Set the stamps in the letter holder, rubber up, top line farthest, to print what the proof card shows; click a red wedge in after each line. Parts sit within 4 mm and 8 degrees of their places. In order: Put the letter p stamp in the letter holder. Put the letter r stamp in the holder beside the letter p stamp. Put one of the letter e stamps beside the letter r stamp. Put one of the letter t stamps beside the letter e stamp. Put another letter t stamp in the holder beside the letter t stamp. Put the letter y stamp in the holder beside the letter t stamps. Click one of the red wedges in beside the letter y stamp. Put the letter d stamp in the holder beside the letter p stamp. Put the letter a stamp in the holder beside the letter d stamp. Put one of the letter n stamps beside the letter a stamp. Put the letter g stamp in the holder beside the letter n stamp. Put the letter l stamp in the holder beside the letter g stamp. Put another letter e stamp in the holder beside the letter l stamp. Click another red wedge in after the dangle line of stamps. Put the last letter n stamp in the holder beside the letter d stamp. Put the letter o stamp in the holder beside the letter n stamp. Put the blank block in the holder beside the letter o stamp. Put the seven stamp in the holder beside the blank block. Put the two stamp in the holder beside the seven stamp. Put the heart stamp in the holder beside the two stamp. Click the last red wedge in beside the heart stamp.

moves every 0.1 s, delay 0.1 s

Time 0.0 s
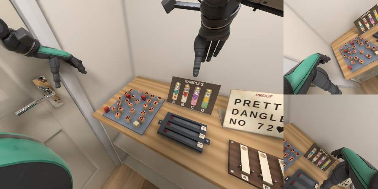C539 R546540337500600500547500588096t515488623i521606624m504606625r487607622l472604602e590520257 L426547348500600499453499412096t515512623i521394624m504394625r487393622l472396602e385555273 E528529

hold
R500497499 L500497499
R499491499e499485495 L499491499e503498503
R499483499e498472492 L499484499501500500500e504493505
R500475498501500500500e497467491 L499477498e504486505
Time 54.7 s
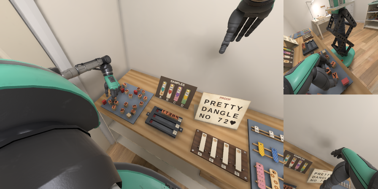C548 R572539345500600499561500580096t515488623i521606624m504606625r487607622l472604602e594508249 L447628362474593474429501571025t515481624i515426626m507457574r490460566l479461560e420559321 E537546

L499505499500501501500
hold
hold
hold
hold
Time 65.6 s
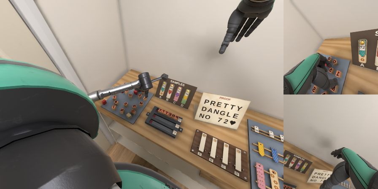C548 R572540345500600499561500580096t515488623i521606624m504606625r487607622l472604602e594508249 L498624371505600503547500412025t515481624i515425626m507456574r490460566l479461560e431579312 E537546

L471505530497468503500
L481508520498478503500
L489509510499487502500
L495507504
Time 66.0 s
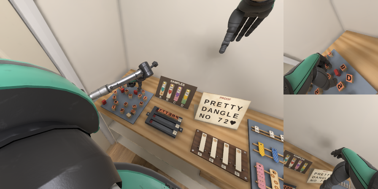C548 R572539345500600499561500580096t515488623i521606624m504606625r487607622l472604602e594508249 L488626381501600500577499436025t515480624i515425626m507456574r490460566l479461560e438580315 E537546

L499505501
L500503500
hold
L500500500
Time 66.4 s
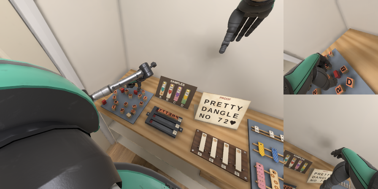C548 R572539345500600499561500580096t515488623i521606624m504606625r487607622l472604602e594508249 L487628383500600500580500439025t515480624i515425626m507456574r490460566l479461560e439581315 E537546

hold
hold
L501504499t500497500i500505500
L501508499t500495500i500506500
L500511500i500507500
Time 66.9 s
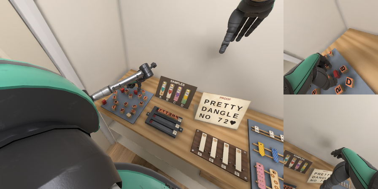C548 R572539345500600499561500580096t515488623i521606624m504606625r487607622l472604602e594508249 L487630383500600500579500439022t516479624i515428626m507456574r490460566l479461560e440581315 E537546

L500510500t500496500i500507500
L501509500t499496500i500507500
L501507500t499496500i500507500
L500504500t500496500i501507500
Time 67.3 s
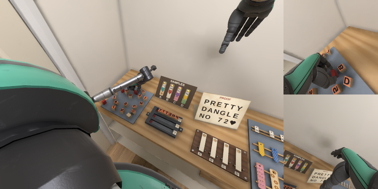C548 R572539345500600499561500580096t515488623i521606624m504606625r487607622l472604602e594508249 L487634383500600500579500439013t515474624i515436626m507456574r490460566l479461560e440582314 E537546

L500503500t501496499i501506498
Lt501488496i502513495m500500498r500500498l500500498
Lt502479493i503519492m500500497r500500497
Lt502477493i503520492m500500497r500500497l501500497
